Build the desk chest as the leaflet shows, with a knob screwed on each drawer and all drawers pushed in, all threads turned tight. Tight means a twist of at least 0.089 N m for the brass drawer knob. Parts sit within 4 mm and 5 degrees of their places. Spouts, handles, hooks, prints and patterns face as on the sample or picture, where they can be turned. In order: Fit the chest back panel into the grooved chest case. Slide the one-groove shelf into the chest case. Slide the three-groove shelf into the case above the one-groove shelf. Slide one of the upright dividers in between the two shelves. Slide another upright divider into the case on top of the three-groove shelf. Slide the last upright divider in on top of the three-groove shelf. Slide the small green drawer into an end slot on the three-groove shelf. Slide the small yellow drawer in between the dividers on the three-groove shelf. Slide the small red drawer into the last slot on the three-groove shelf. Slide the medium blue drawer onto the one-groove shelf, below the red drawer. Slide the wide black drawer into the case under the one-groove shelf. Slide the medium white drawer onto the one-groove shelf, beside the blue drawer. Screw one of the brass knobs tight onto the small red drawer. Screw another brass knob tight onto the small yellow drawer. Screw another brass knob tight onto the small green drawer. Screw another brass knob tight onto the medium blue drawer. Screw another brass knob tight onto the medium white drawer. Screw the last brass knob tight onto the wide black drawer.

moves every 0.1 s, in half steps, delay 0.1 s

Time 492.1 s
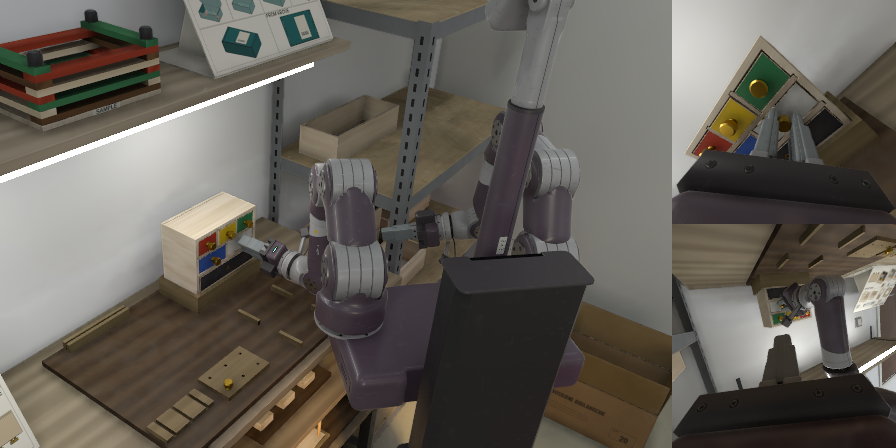C530 R548707593404526504496499400000e608627571 L462725599416500554522591534019e514657556

L513496488
L519496484
L519498486494500504500
L513498490462500526500
L506498496429500549500
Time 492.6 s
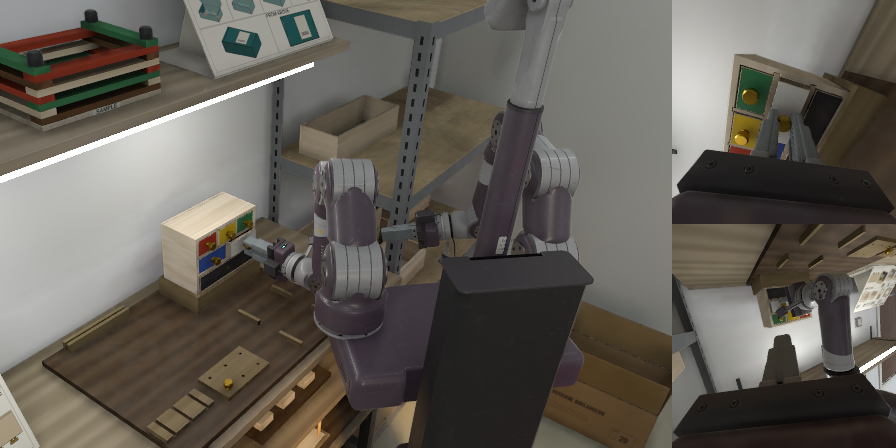C530 R547707593404526504496499400000e608627571 L466725597416500554505599509019e516657557

L501498498412500559500
L501498498406500562500
L501496498404500563500
L501496498406500563500
L501496498406500563500
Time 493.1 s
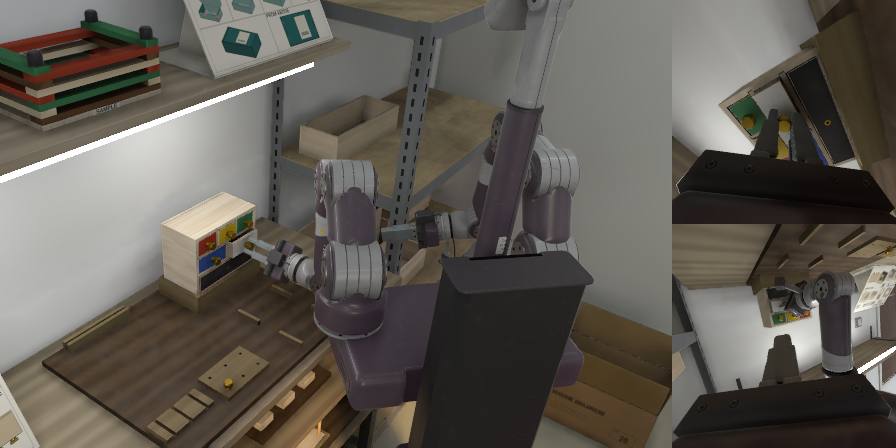C530 R547707593404526504496499400000e608627571 L466726596416500554461570440019e516657559

L501496498406500563500
L501496498406500562500
L501496498406500562500
L501496498406500563500
L501496498406500563500
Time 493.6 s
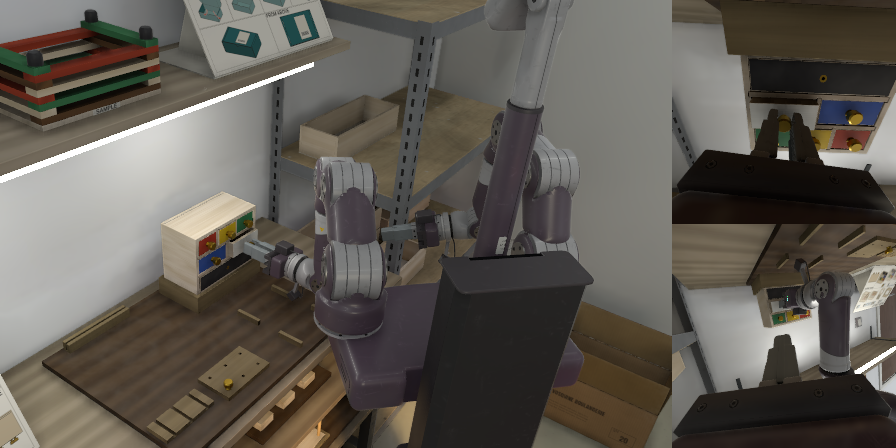C530 R547707593404526504496499400000e608627571 L466725596416500554448475418019e516656561

L501498498406500562500
L501498498406500562500
L501498498406500563500
L501498498406500562500
L501498498406500562500
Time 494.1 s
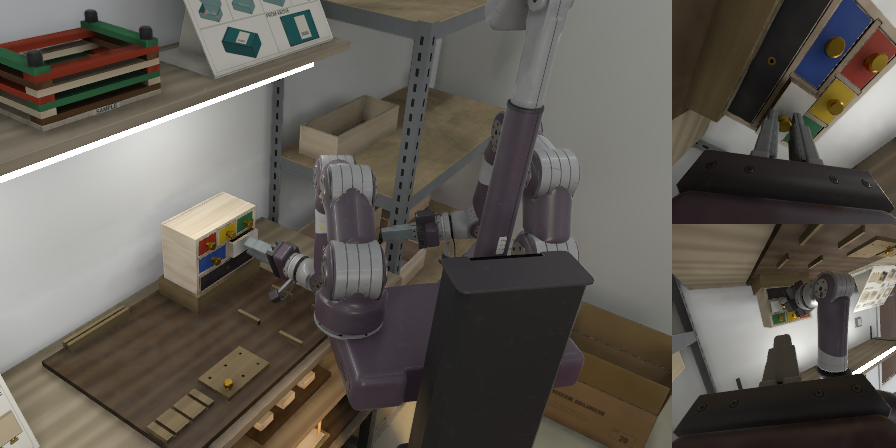C530 R547707593404526504496499400000e608627571 L466725596416500554484405474019e516656563

L501498498406500562500
L501498498404500563500
L501498498404500563500
L501498498404500563500
L501498498412500557500
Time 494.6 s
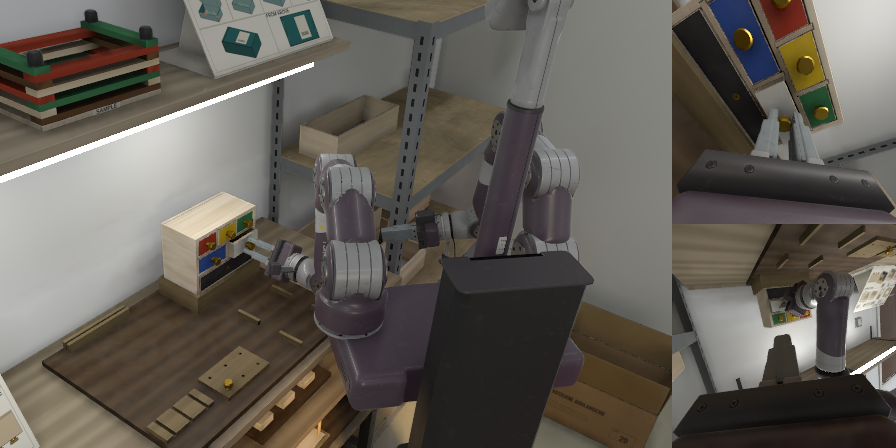C530 R547707593404526504496499400000e608627571 L466725596416499554536424555019e516656565

L501498498444500538500
L501498498477500514500
hold
hold
L499498497538500476511
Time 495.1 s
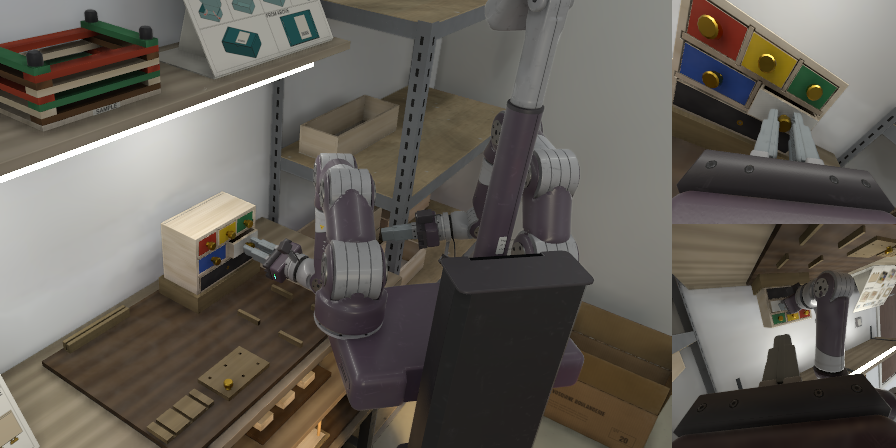C530 R547707593404526504496499400000e608627571 L466725596416499554551466579019e516656566

L499498497576500451500
L501498498594500438500
L501498498594500438500
L501498498595500439500
L501498498596500439500
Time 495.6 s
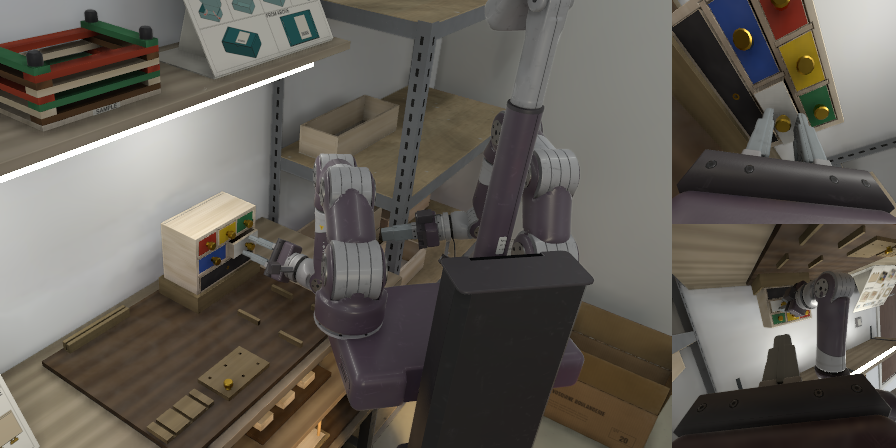C530 R547707593404526504496499400000e608627571 L466725596416500554527413541030e516656565

L501498498594500438500e500500500
L501498498594500438500
L501498498594500438500
L501500496594500438500
L501498498594500438500
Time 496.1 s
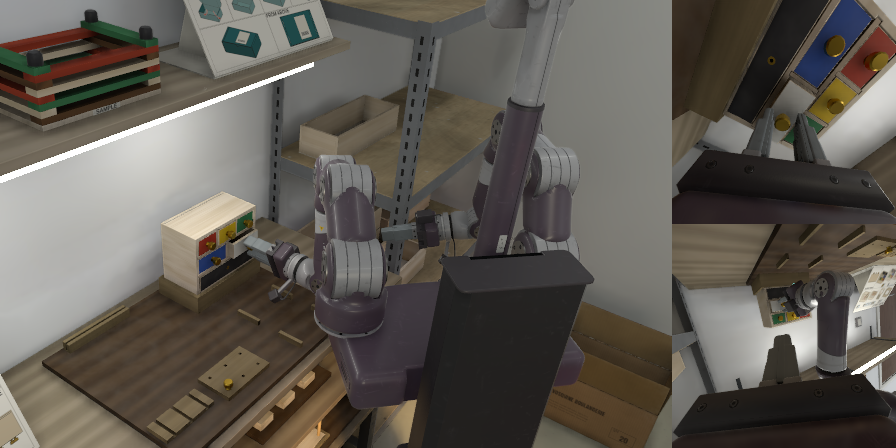C530 R547707593404526504496499400000e608627571 L466725596416499554475412460030e516657564

L501498498594500438500
L499498497596500437500
L499498497595500439500
L501498498594500438500
L501498498594500438500
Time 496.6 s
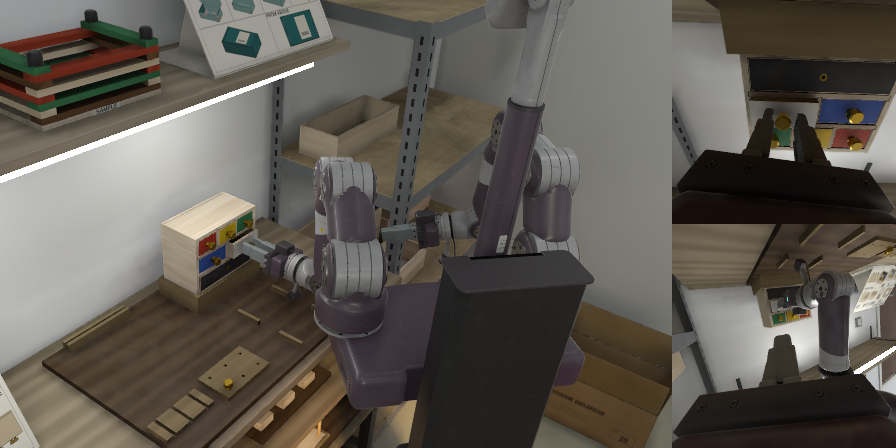C530 R547707593404526504496499400000e608626571 L466725596416499554446494416030e516657561

L501498498594500437500
L501498498594500438500
L501498498595500439500
L501498498594500438500
L501498498594500438500
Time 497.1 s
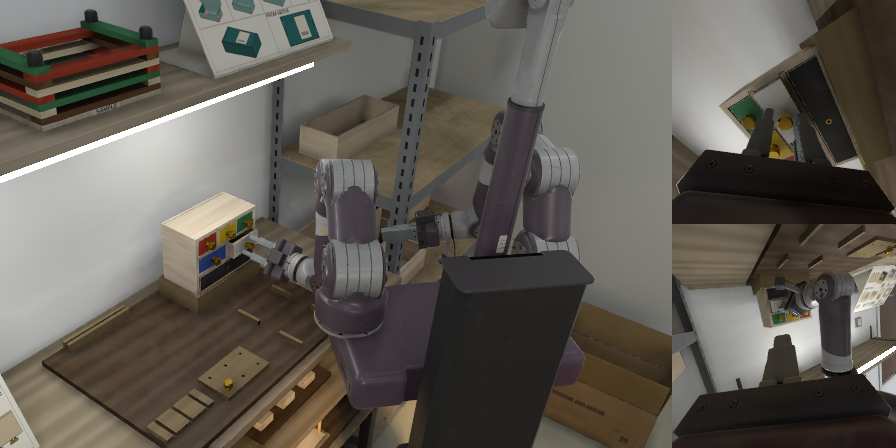C530 R547707593404526504496499400000e608626571 L466725596416499554468582452030e516657559

L501498498595500439500
L501498498595500439500
L501498498594500438500
L501498498594500438500
L501498498595500439500
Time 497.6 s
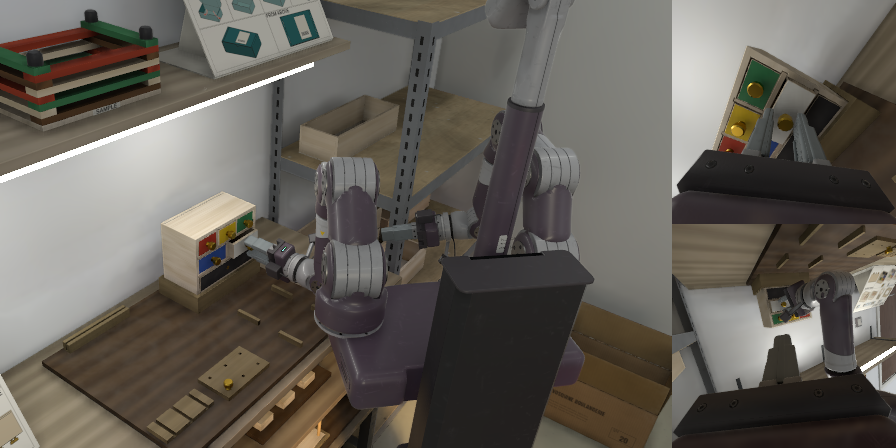C530 R547707593404526504496499400000e608626571 L466725596416500554521592533030e517657556

L501498498594500438500
L498498499582500447487
L499498497520498489500
L501498498451498532500
L501498498413500556500
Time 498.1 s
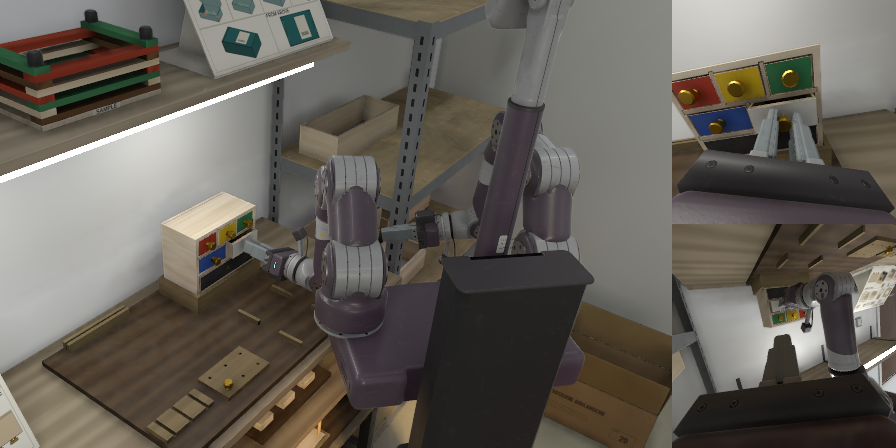C530 R547707593404526504496499400000e608626571 L466725596416499554549539578019e517658553

L501498498405500561500
L501498496406500563500
L501498498406500562500
L499498497405500561500
L499498497405500561500
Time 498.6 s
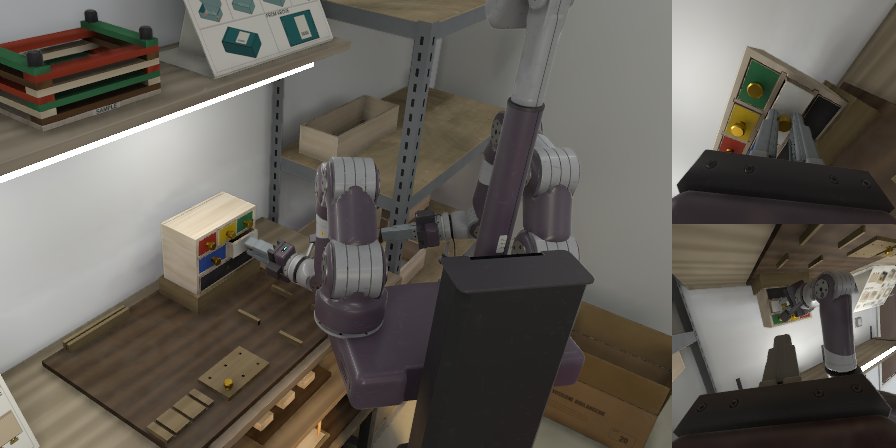C530 R547707593404526504496499400000e608626571 L466725596416499554510598517019e517657556

L500498496406500563500
L501498498406500563500
L501498498406500562500
L501498498407500560500
L501498498406500562500
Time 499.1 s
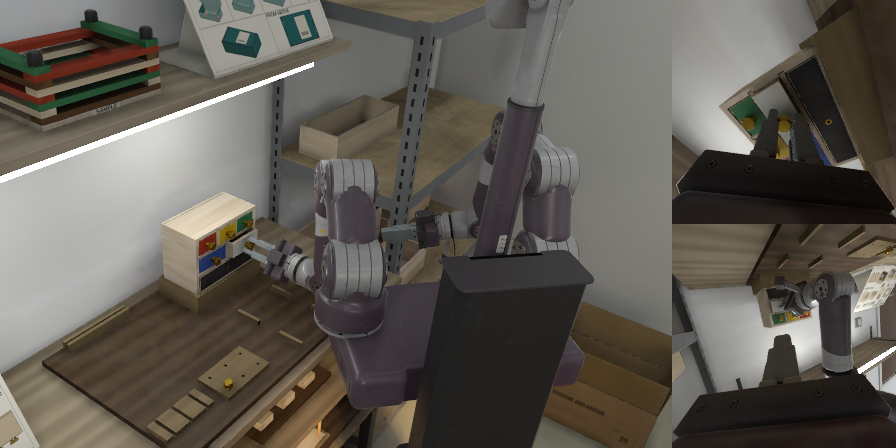C530 R547707593404526504496499400000e608626571 L466725596416499554460568439019e516657559

L501498498406500562500
L501496498406500562500
L501496498406500562500
L501496498406500563500
L501496498406500563500
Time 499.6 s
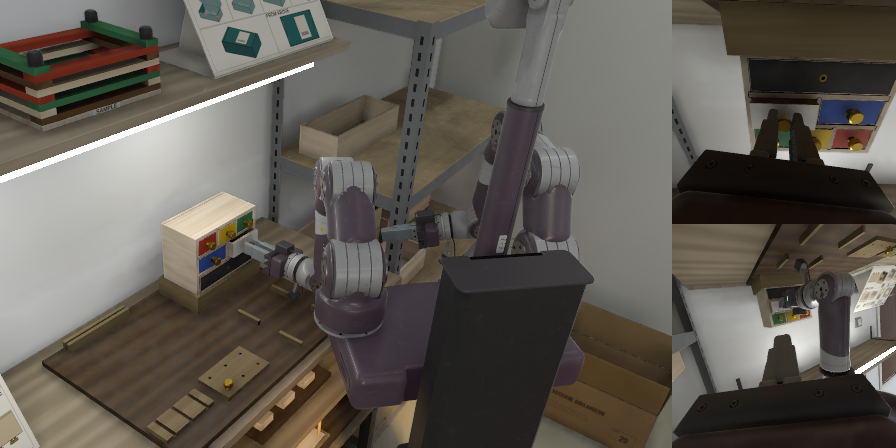C530 R547707593404526504496499400000e608626571 L466725596416500554448474419019e516656561

L501498498406500562500
L501498498406500562500
L501498498406500563500
L501498498406500563500
L501498498406500562500
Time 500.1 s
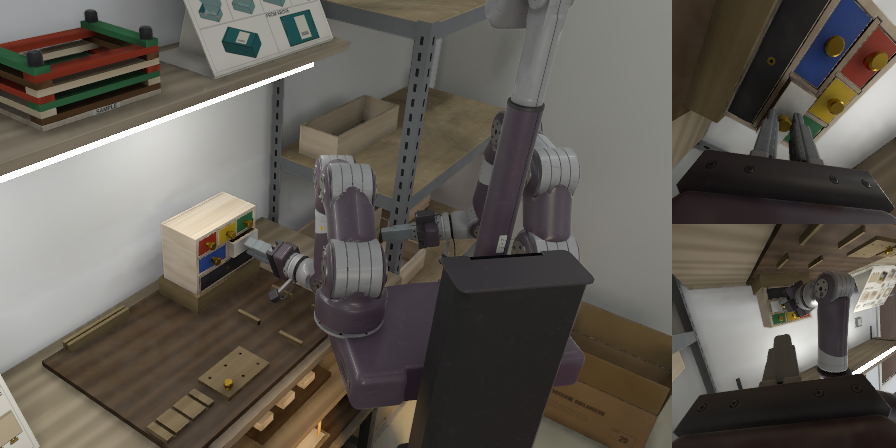C530 R547707593404526504496499400000e608626571 L466725596416500554485404476019e516656563

L501498498406500562500
L501498498406500562500
L501498498406500562500
L501498498406500562500
L501498498412500557500
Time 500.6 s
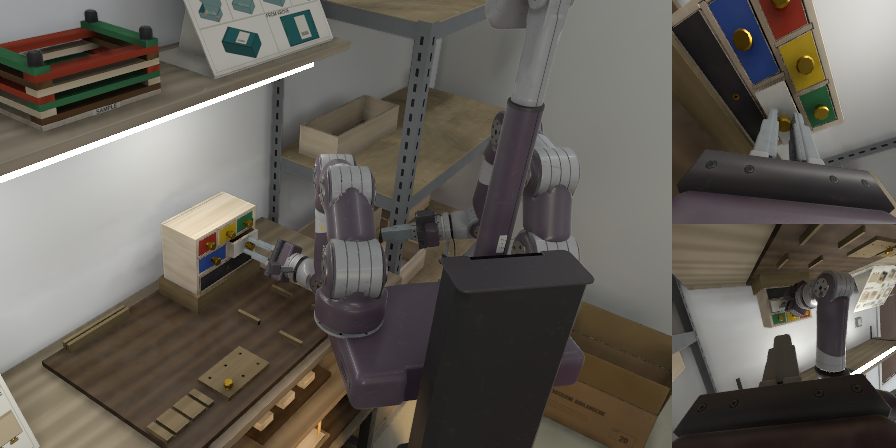C530 R547707593404526504496499400000e608626571 L466725596416499554536425555019e516657565

L501498498443500535500
L501498498477500514500
hold
hold
L501498498538500474511
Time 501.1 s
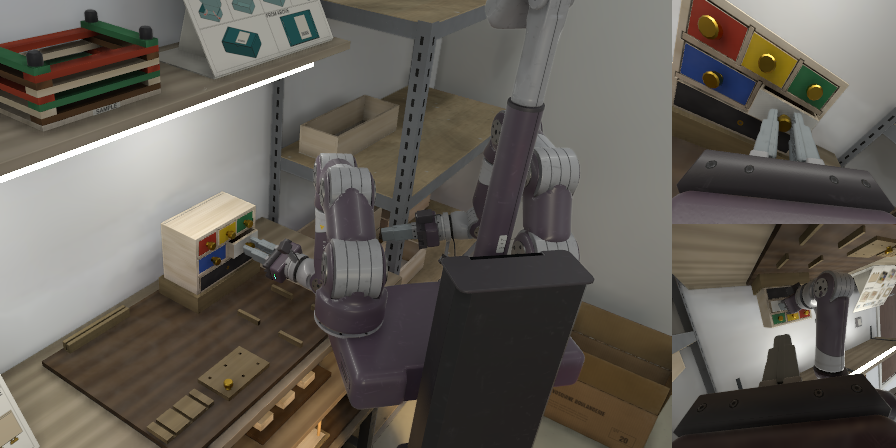C530 R547707593404526504496499400000e608626571 L466725596416499554551466579019e516657566

L501498498576500451500
L501498498595500439500
L501498498595500439500
L499498497594500438500
L499498497594500438500
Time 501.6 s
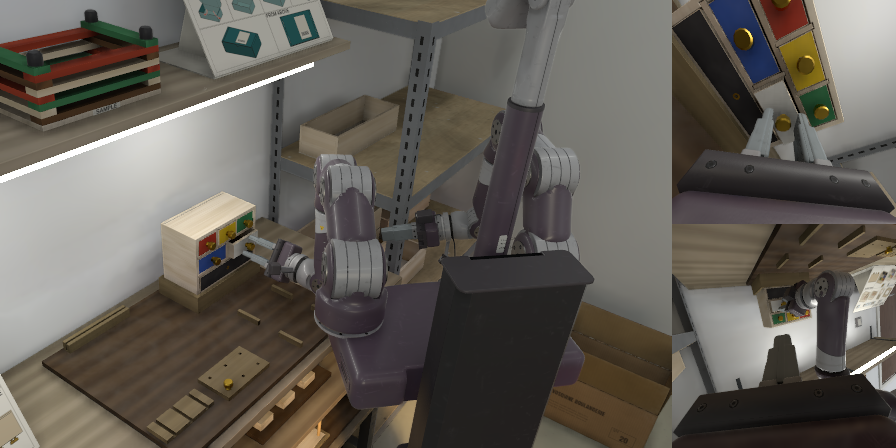C530 R547707593404526504496499400000e608626571 L466725596416499554527413541030e516657564

L501498498595500439500
L501498498595500439500
L501498498595500439500
L501498498594500438500
L501498498594500438500
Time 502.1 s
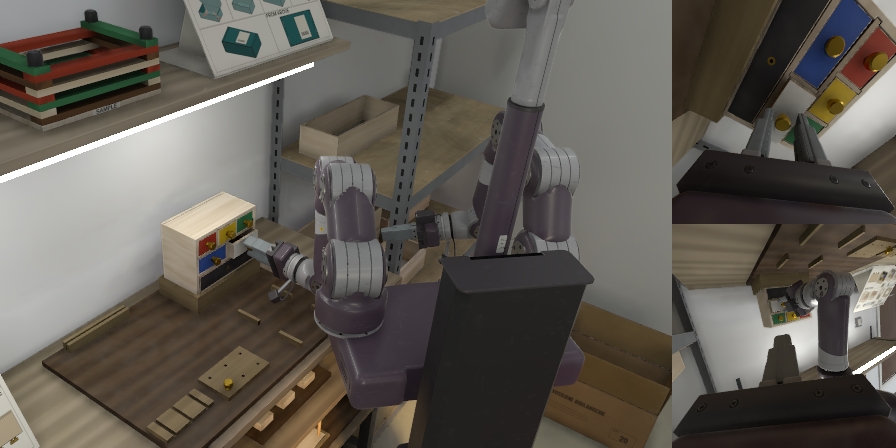C530 R547707593404526504496499400000e608626571 L466725596416499554475412459030e516657563

L501498498594500437500
L501498498594500438500
L501498498594500438500
L501498498595500439500
L501498498595500439500
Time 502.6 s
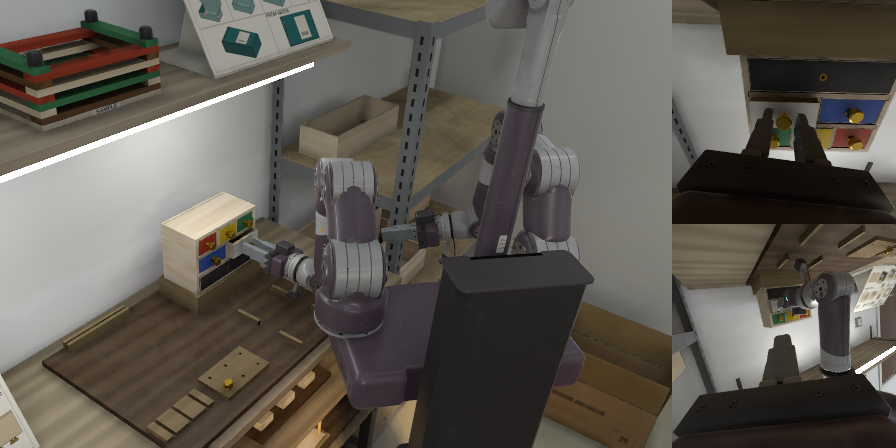C530 R547707593404526504496499400000e608626571 L466725596416500554446494416030e516657560

L501498498594500438500
L501498498594500438500
L501498498595500439500
L501498498595500439500
L499498497594500438500
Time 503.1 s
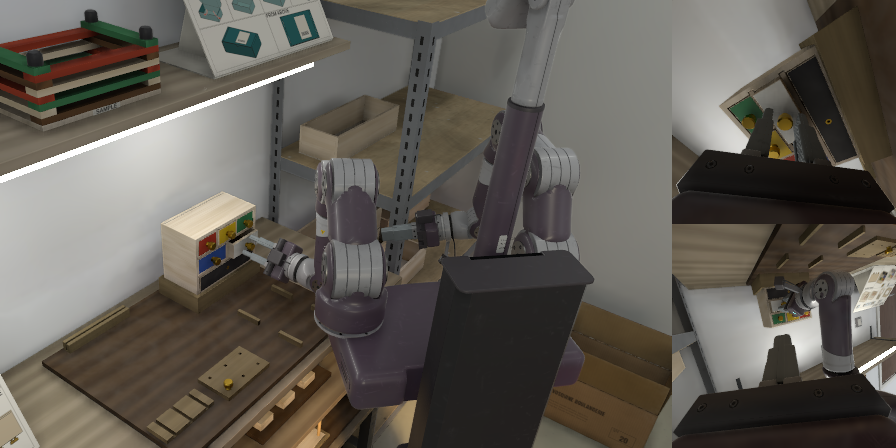C530 R547707593404526504496499400000e608626571 L466725596416499554469582452030e517657557

L499498497595500439500
L501498498595500439500
L501498498595500439500
L501498498596500437500
L501498498594500438500
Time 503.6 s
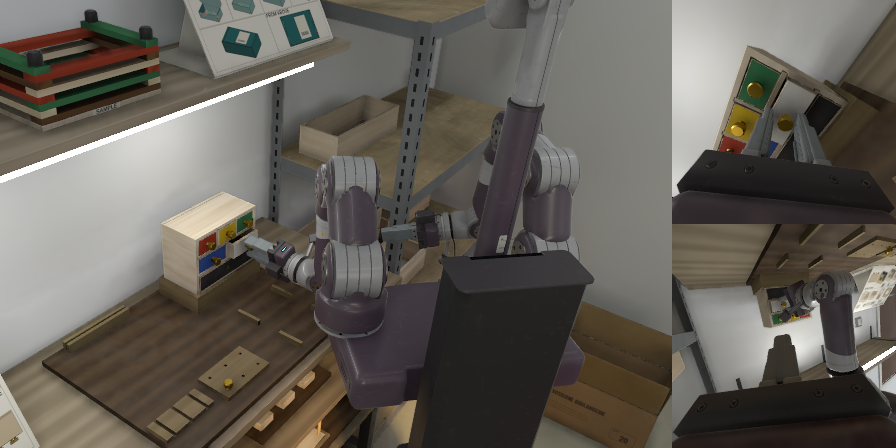C530 R547707593404526504496499400000e608626571 L466725596416499554520592533030e517657554

L501498498594500438500
L500498500581500448486
L501500498520500489500
L501498498451500532500
L501498498413500556500
